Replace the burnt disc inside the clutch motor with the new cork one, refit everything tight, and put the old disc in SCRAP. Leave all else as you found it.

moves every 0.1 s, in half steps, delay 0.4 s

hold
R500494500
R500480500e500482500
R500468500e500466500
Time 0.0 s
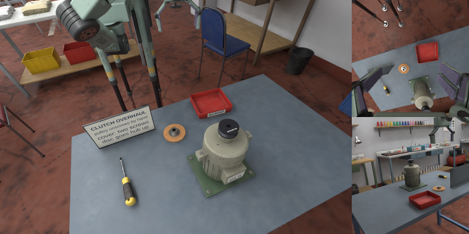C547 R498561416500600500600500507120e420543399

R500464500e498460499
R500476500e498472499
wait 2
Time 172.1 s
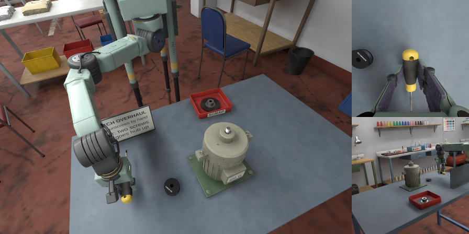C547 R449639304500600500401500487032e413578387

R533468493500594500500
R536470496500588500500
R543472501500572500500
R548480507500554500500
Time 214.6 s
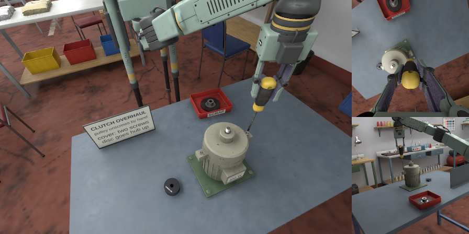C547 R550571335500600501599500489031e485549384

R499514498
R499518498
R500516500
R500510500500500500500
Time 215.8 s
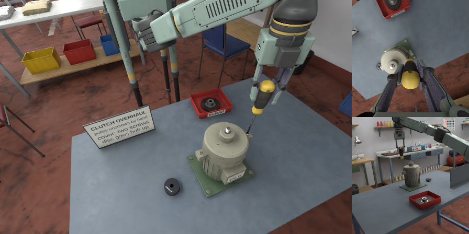C547 R549573335500600499598500482031e483550382

R499510498501618502500
R499510498501618502500
R497510500502616499500
R498510501500618500500
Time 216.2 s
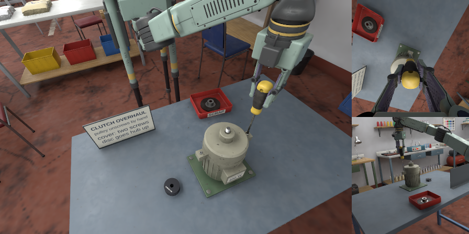C547 R549573335501600500561499421031e482550383

R498510501500620500500
R501510502501620502500
R500510500503618500500
R501510502502616499500
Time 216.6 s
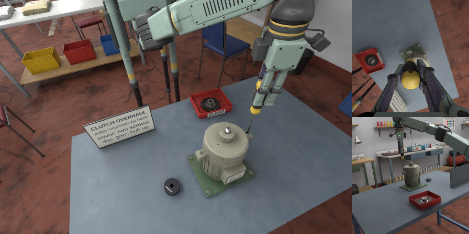C547 R548573335500600500483500402031e481548383

R501510502502618499500
R503510503501616502500
R504510502501620502500
R503510500503616500500
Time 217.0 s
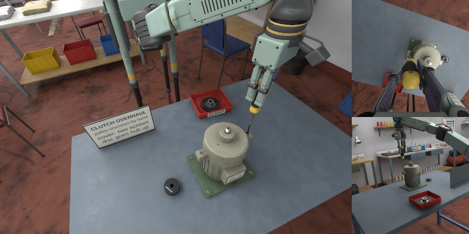C547 R548573335500600500415500447031e480547383

R503510500503618500500
R504510499503618500500
R506510501501618502500
R504510499501614502500
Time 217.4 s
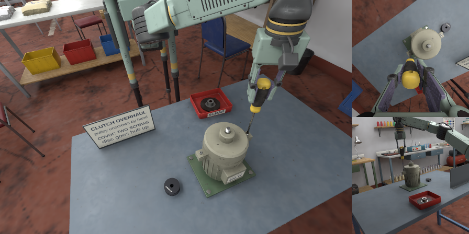C547 R548573336500600499404501527031e479545384

R503510497502604499500
R503508497502584499500
R502500499503546500500
R502494499501506502500
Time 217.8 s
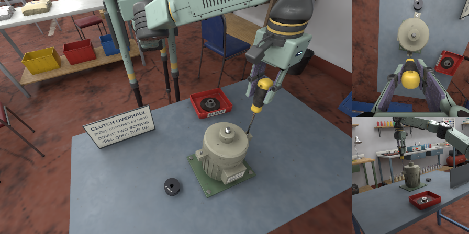C547 R549573336500600499456501590031e479543385

R500492500500466500500
R498494501500438500500
R496498501500410500500
R497500500500394500500
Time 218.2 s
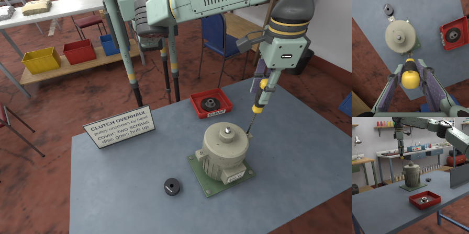C547 R549573336500600500512500599031e480542387

R497500500500388500500
R497500500500384500500
R497500500500384500500
R496500498500384500500
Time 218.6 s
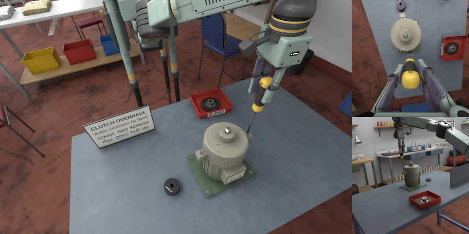C547 R549572336500600500472500596031e481542386

R497500497500384500500
R497500497499384498500
R500500497499382498500
R500500497498384501500
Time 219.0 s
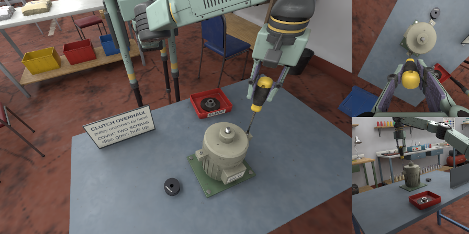C547 R549572336500600500411500545031e480544385

R500500497498384501500
R500500497500382500500
R500498497500384500500
R503498497500386500500
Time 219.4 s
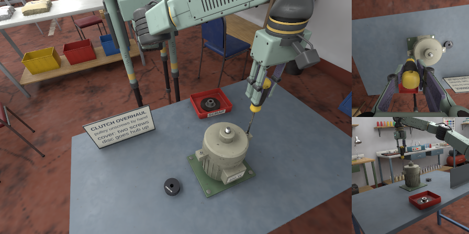C547 R548572335501600500407500464031e480546384

R504500499500384500500
R504502499500384500500
R503500500498384501500
R503498500498386501500
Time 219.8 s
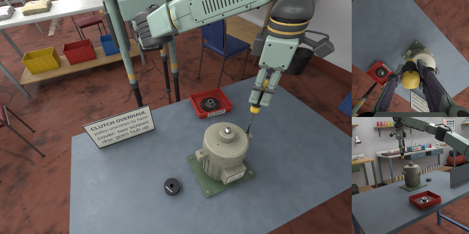C547 R548572335500600500464500407031e481547383

R503498500500382500500
R503500500500388500500
R501500502500402500500
R501500502500422500500
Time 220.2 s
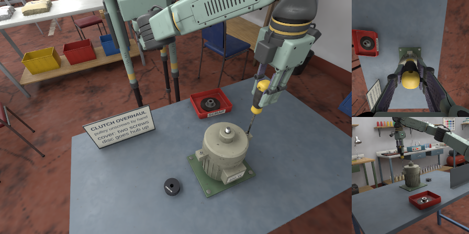C547 R549572334500600500544500410031e482549383

R501508502500452500500
R501516502500482500500
R500512500
hold
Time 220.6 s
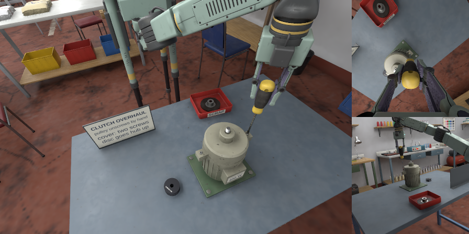C547 R549572335500600500595500468031e483549383

hold
R500508497500534500500
R500508497502568499500
R497510497502596499500
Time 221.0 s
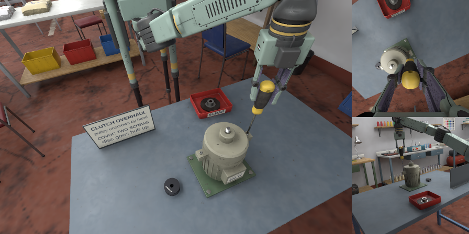C547 R550573335500600499599500489031e482550382

R497510497502610499500
R497510497502616499500
R499510498501618502500
R499510498501620502500
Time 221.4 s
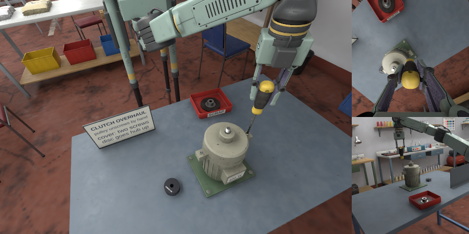C547 R549573335500600499595500468031e482550383

R498510501501616502500
R497510500502618499500
R498510501502620499500
R498510501503616500500
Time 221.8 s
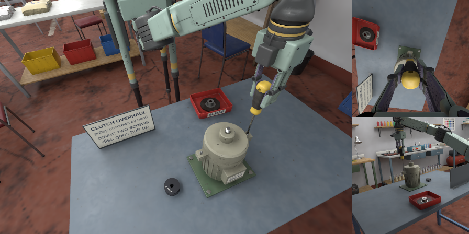C547 R549573335501600500542499409031e481549383

R501510502501618502500
R501508502501618502500
R501508502500620500500
R501508502500618500500
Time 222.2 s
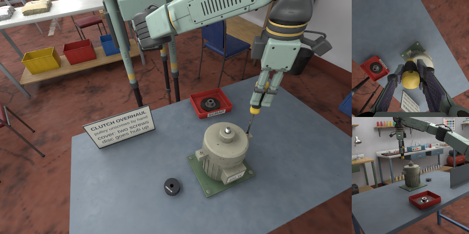C547 R548573335501600500462500407031e480548383

R501508502502616499500
R503508500502616499500
R504508502501620502500
R506508501501618502500
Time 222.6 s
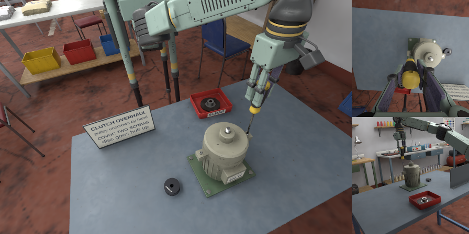C547 R548574336500600500406500466031e479546384

R503508500500618500500
R502508499502618499500
R503508497502614499500
R506508498503604500500
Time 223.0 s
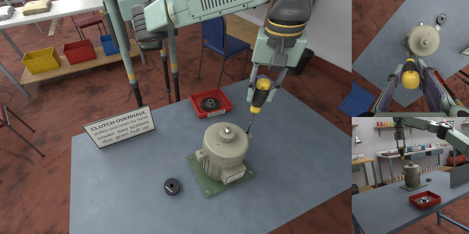C547 R548574336500600500412501547031e479544385

R504506499501586502500
R502500499500548500500
R500492500502506499500
R500490500502468499500
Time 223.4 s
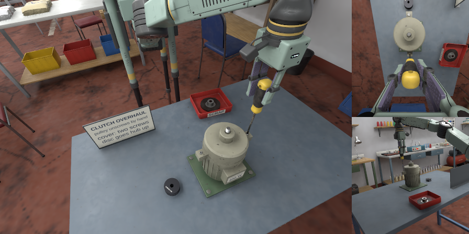C547 R549574336501600500475500597031e479542386

R498494501500438500500
R498498501498412501500
R497500500498394501500
R497500500500386500500
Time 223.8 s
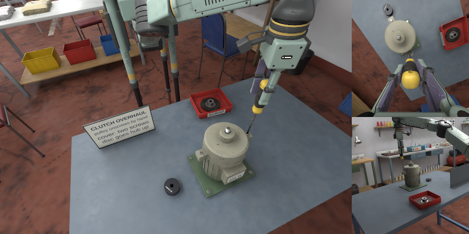C547 R549573336500600500510500599031e480541387

R496500501500384500500
R496500498500386500500
R497500497500384500500
R497500497500384500500
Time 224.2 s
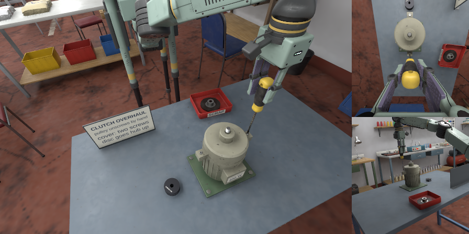C547 R549572336500600500454500589031e480542386

R499500498500384500500
R499498498500386500500
R500498497500386500500
R500500497500384500500
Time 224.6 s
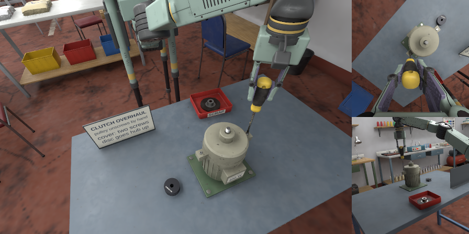C547 R548572336500600500403500526031e480544385

R500502497500384500500
R502500496499382498500
R503498497499384498500
R503498497500384500500
